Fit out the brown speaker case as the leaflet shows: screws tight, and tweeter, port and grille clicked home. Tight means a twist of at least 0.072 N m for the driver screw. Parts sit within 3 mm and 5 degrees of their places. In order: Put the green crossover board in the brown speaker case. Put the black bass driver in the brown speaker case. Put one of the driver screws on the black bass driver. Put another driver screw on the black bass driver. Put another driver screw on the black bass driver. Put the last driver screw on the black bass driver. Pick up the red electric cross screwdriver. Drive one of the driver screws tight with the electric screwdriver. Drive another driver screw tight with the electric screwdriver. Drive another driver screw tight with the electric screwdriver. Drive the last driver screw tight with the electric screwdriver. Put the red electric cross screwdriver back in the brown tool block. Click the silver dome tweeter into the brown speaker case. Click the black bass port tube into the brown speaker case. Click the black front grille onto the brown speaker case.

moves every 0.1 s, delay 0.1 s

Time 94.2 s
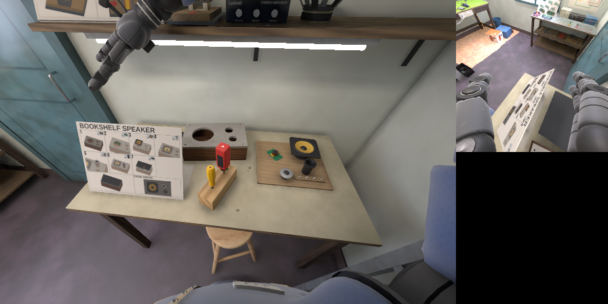C545 R410541366423558472466500594152t500408677i515590678m485590678e571457335 E495545

R499499499
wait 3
R499500498e499498504
Re498496505
hold
Re499498505
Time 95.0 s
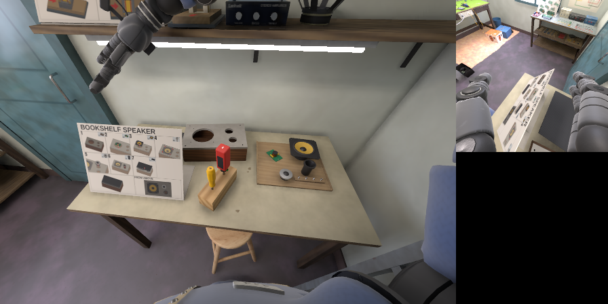C545 R410543366423557472466500594152t500408677i515590678m485590678e571457335 E495545

Re498495506
Re498493506
Re498495507
Re498494507
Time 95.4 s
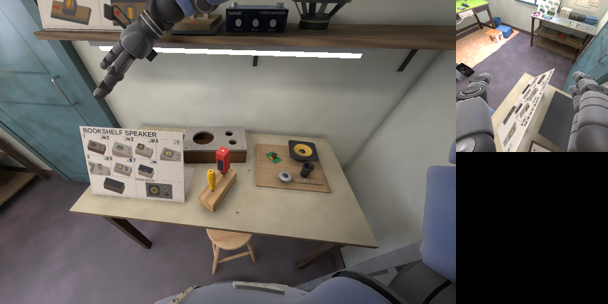C545 R410547366423558472466500594152t500408677i515590678m485590678e570458336 E495545

Re497492507
Re497492507
Re497492508
Re497491508
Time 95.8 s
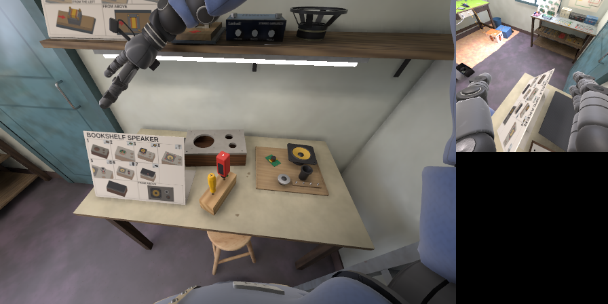C546 R410553366423558472466500594152t500408677i515590678m485590678e569460338 E495545

Re496490509
Re496490509
Re496490509
Re495490509
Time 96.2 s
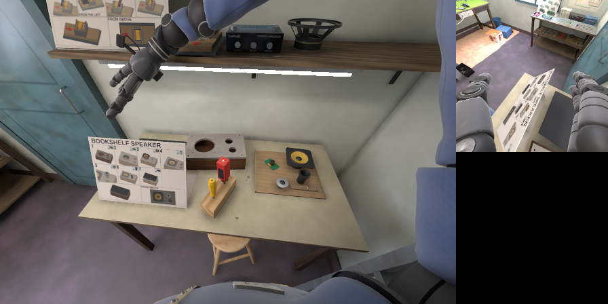C546 R410562366423557472466500594152t500408677i515590678m485590678e567463341 E495545

Re495490509
Re496491509
Re496491509
Re496491509
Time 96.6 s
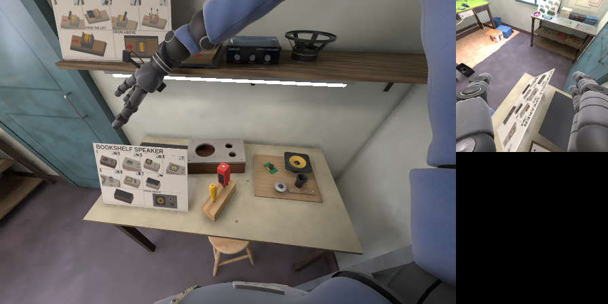C546 R410570366423557472466500594152t500408677i515590678m485590678e565467344 E495545

Re496492510
Re496492510
Re495491509
Re495492509
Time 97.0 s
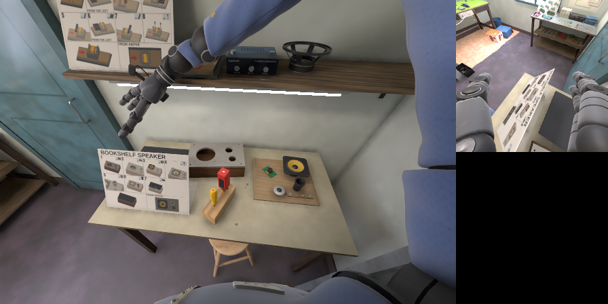C546 R410579366423557472466500594152t500408677i515590678m485590678e563471347 E495545

Re496492509
Re496492509
Re495492509
R499499498e495493509
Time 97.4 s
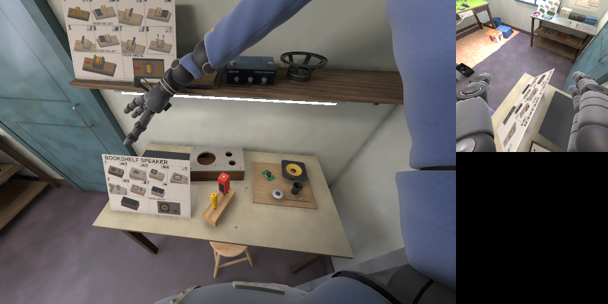C546 R410588366423557472466500594152t500408677i515590678m485590678e561475351 E495545

Re496493509
Re496493509
Re496493509
Re496494509
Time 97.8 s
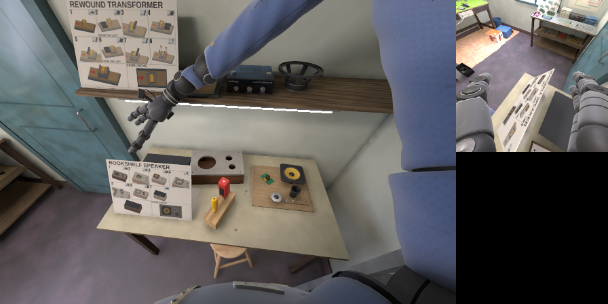C546 R410597366423558472466500594152t500408677i515590678m485590678e559479354 E495545

R499498499e496494509
Re495494509
Re495494509
Re495494509
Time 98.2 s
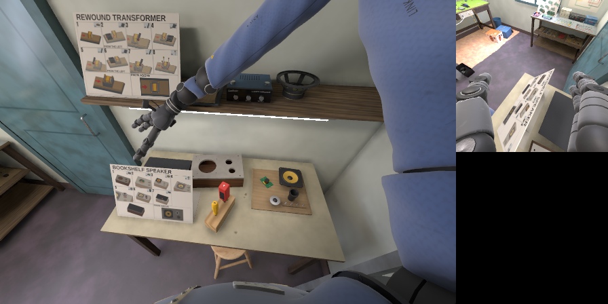C546 R410606366423557472466500594152t500408677i515590678m485590678e556485357 E495545

Re495494509
Re495494508
Re495495507
Re494495505
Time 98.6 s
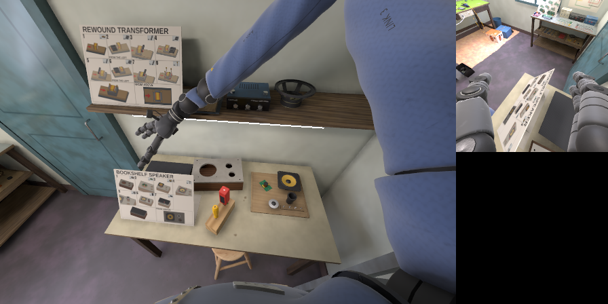C546 R410615366423557472466500594152t500408677i515590678m485590678e554490360 E495545

Re492493504
R499498498e491493503
Re491493502
Re492495502
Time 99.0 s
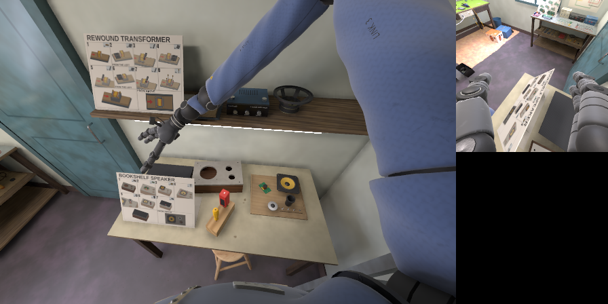C546 R410622365423557472466500594152t500408677i515590678m485590678e550493361 E495545

R499498499e493496503
Re494497503
hold
Re496500502
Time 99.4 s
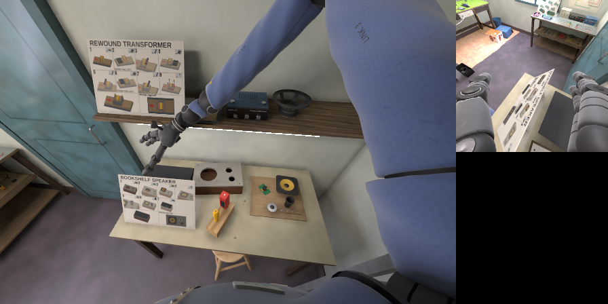C546 R410626366423558472466500594152t500408677i515590678m485590678e547494362 E495545

hold
hold
hold
hold
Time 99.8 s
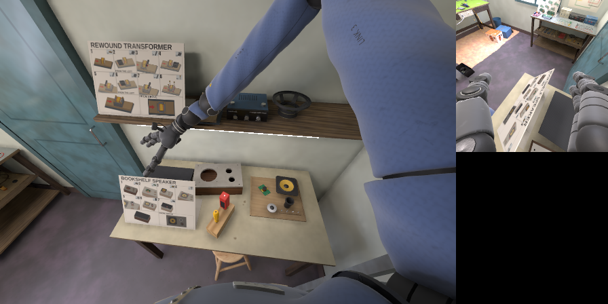C546 R410627365423558472466500594152t500408677i515590678m485590678e546494362 E495545

hold
hold
B499503499
B497511497
B494520494
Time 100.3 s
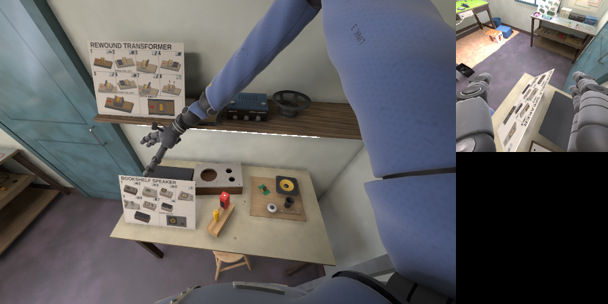C546 R409627365423557472466500594152t500408677i515590678m485590678e545494362 E495545

B491528491
B489537489
B487544487
B485550485
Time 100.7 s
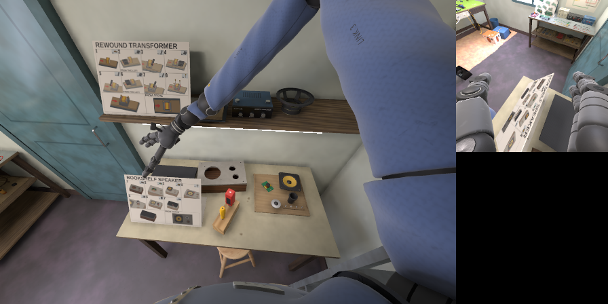C546 R408627365423558472466500594152t500408677i515590678m485590678e545494363 E495545

B483557483
B482561482
B482564481
B481566480
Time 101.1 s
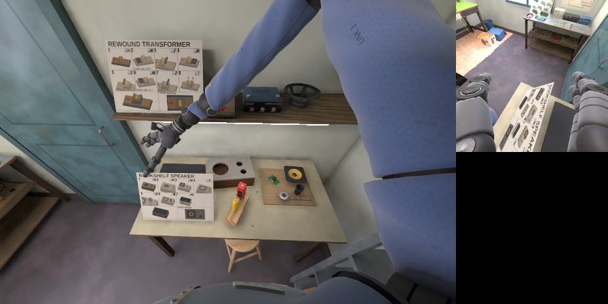C546 R409627365423558472466500594152t500408677i515590678m485590678e547494363 E495545

B481566480
B481565481
B482563482
B483559482
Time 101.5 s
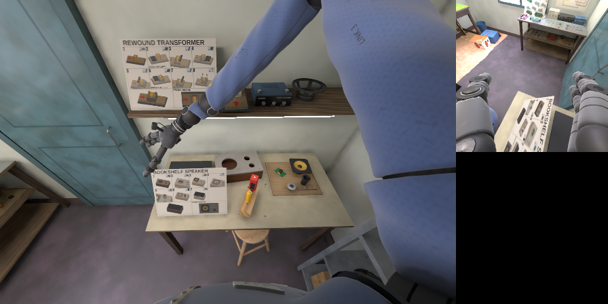C545 R410627366423558472466500594152t500408677i515590678m485590678e548494364 E495545

B484555483
B485550485
B487543488
B490534490
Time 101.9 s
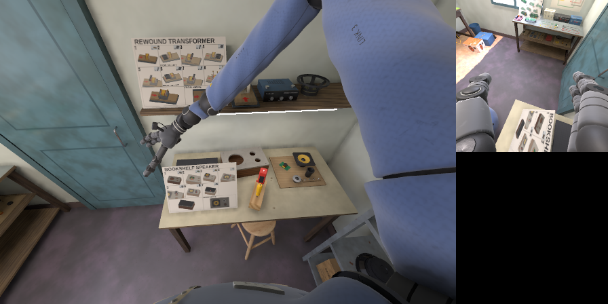C545 R410627366423558472466500594152t500408677i515590678m485590678e548494363 E495545

B492526492
B494518495
B497509497
hold
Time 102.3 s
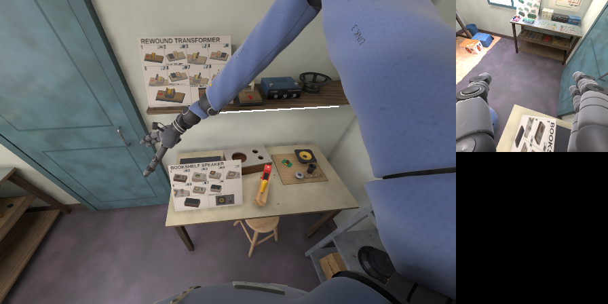C545 R410627366423558472466500594152t500408677i515590678m485590678e547494363 E495545

hold
hold
hold
hold
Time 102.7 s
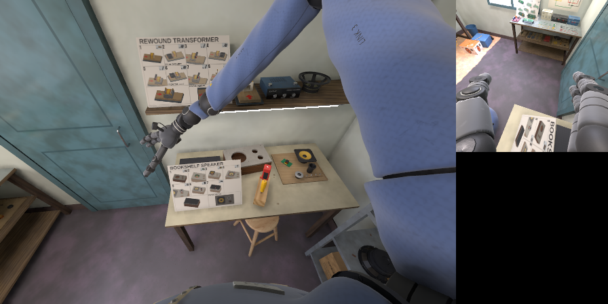C546 R410627365423557472466500594152t500408677i515590678m485590678e545494362 E495545

hold
hold
hold
R503503497494507497500t500501500i500499500m500499500e510509505
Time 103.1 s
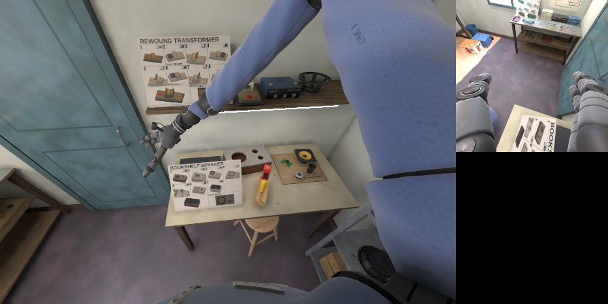C546 R410627365423558472466500594152t500408677i515590678m485590678e546494362 E495545

R506507495486515493500t500510500i500490500m500490500e524518509
R510512494479524490500t500512500i500488500m500488500e530522510
R513515492473531489500t500511499i500489499m500489499e526519508
R514517491471534489500t500508499i500490499m500490499
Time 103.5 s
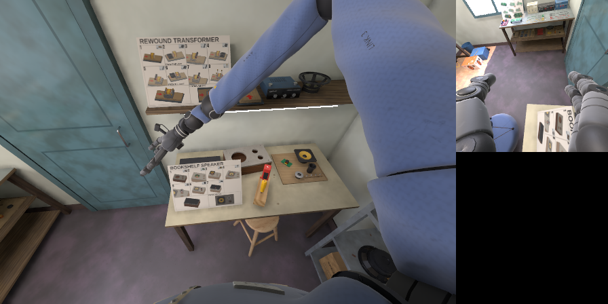C546 R413631364423560479494526596138t500419677i515579679m485579679e554499364 E495545

R513517491471534489500t500507500i500489500m500489500
R513517491470535491500t500506500i500488500m500488500
R513517492471536492500t500506500i500488500m500488500e518519505
R514517492471537494500t500507500i500488500m500488500e516519505
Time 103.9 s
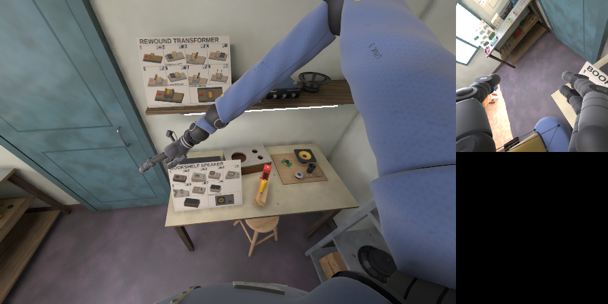C546 R420640361424564491545562564117t500427677i515566678m485566678e564507367 E495545

R513516491471537496500t500508500i500488500m500488500e516521505
R514517491471537497500t500508500i500488500m500488500e515524505
R514518491472537498500t500509500i500488500m500488500e514525505
R513517492472537500500t500509500i500488500m500488500e514526505
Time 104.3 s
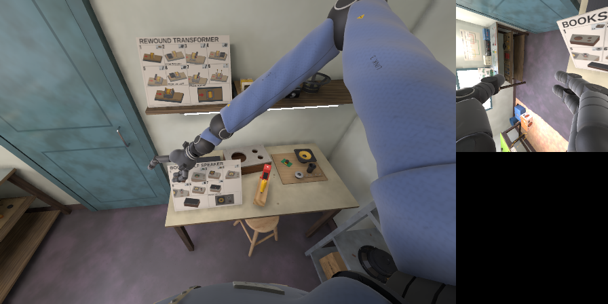C546 R426647358426567504567574499094t500436677i515552678m485552678e570516369 E495545

R513517492472538501500t500510500i500488500m500488500e513527505
R514517492473538503500t500510500i500488500m500488500e512529504
R514517492474538504500t500510500i500488500m500488500
R513518491474538505500t500511500i500488500m500488500
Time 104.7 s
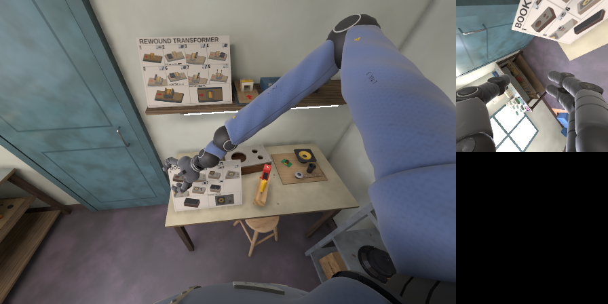C546 R433656356430569516545561435068t500448677i515538678m485538678e576527371 E495545

R512517491474539507500t500512500i500495500m500495500e510534503
R513517491475539509500t500512500i500495500m500495500e511534502
R513517492476539510500t500512500e511536501
R513517492476539511500t500503499e510538500
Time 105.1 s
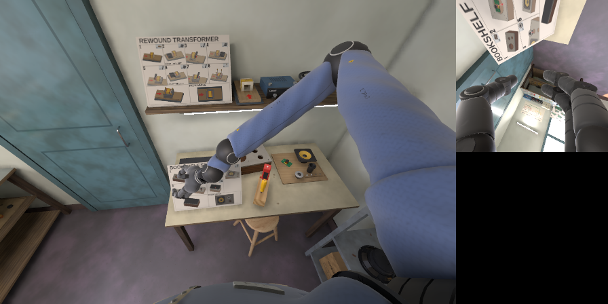C546 R439663353435570529490530405046t500462677i515530678m485530678e580541372 E495545

R513518492476539513500t500513496i500488497m500488497e512541500
R513518492477539515500t500503500i500499500m500499500e514543498
R514518491478539516500t500512498i500493498m500493498e515547495
R513517492479538517500t500498502i500505501m500505501e517551491
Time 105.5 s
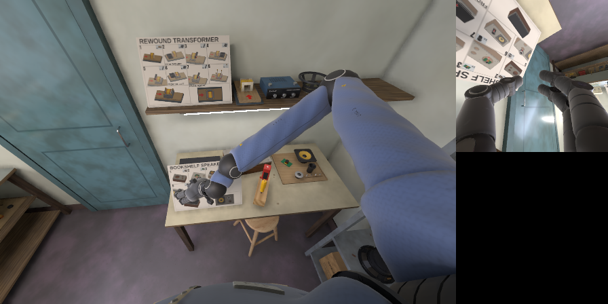C546 R446672350441569541436489424030t500471675i515524677m485523677e585560372 E495545

R513518492480538518500t500499501e520555489
R513517492481538520500e523558484
R512516492482537521500m500503501e526560479
R511515492484533520500e523552478
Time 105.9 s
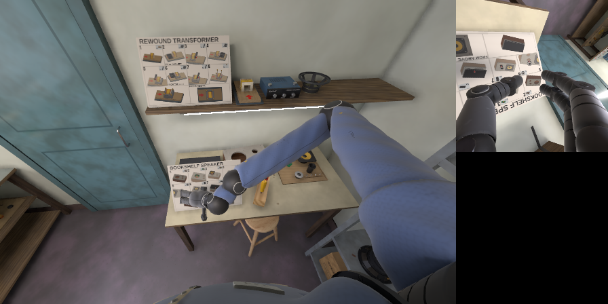C546 R453680348448568552416451479034t500471676i515527678m485527678e592583368 E495545

R510513493486530518500e515537483
R508511494488527517500e500517494
R505510495491522515500e481494509
R504507497494516511500e471480517
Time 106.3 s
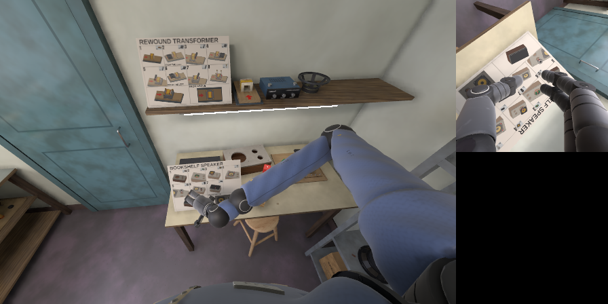C545 R457687345454566559433430527034t500471676i515527678m485528678e598602360 E495545

R501502500498508506500e477479514
hold
hold
hold
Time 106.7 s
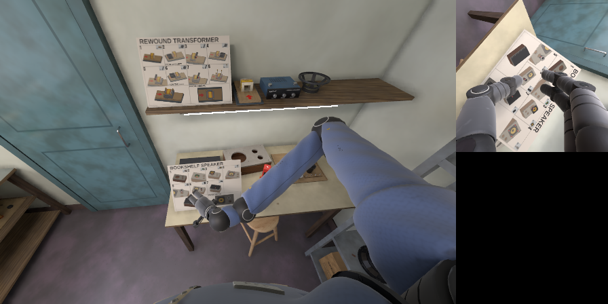C545 R459688345455565561442427536034t500471676i515527678m485528678e590597364 E495545

hold
hold
R498499497
hold
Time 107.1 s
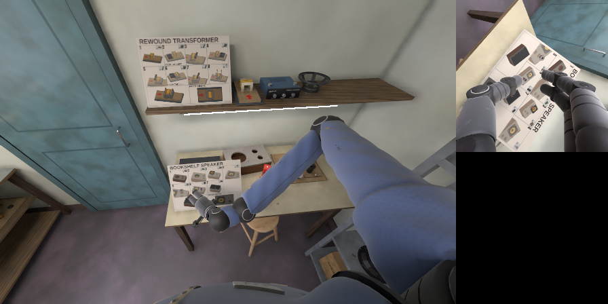C545 R458688345455565562442427536034t500471676i515527678m485528678e588596365 E495545

hold
hold
R500499498
Re514512492
Re518521488
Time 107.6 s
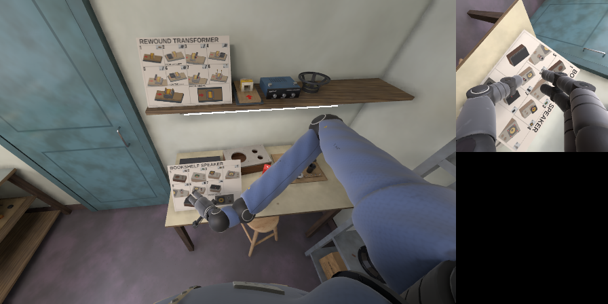C545 R458688345455565562442427535034t500471676i515527678m485528678e587595366 E495545

Re519523486
Re517520487
R498499498e516522486
Re515521486
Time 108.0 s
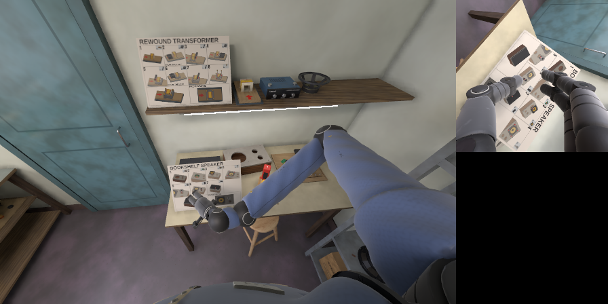C545 R459688345456565561442427536034t500471676i515527678m485528678e593605361 E495545

Re514520486
Re517525482
Re523537473
Re519529477
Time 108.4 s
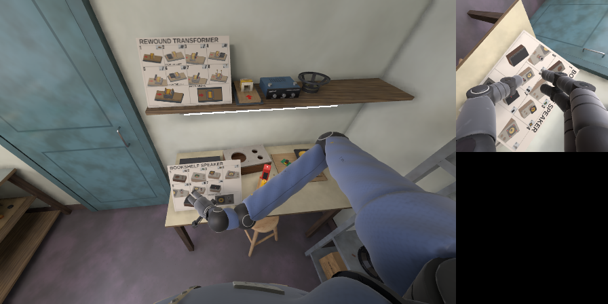C545 R458688345455565561442427535034t500471676i515527678m485528678e598613356 E495545

Re513520483
R498500500e515527478
Re519537469
Re516529474
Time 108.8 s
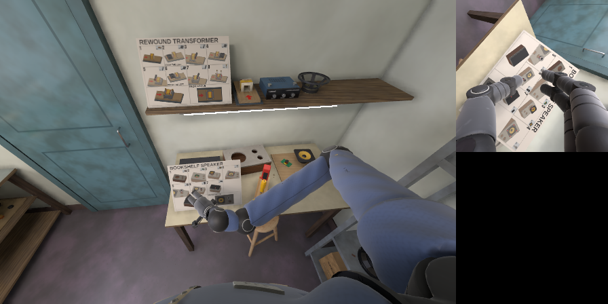C545 R458688345455565561442427535035t500471676i515527678m485528678e603624348 E495545

Re512522479
R499500498e511525476
Re510524475
R498499499e510523475
